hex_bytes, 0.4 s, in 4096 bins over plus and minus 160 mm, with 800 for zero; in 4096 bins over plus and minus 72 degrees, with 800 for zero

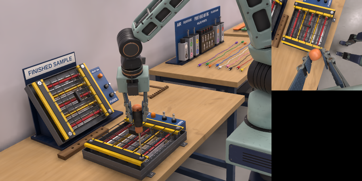R -34 473 1010, 1 94 33, 100 2 -7, 33. Base. Camera 714, -3 36 93, 100 8 0

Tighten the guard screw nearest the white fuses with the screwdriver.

7FF7EA80F77B803987FF5800800800
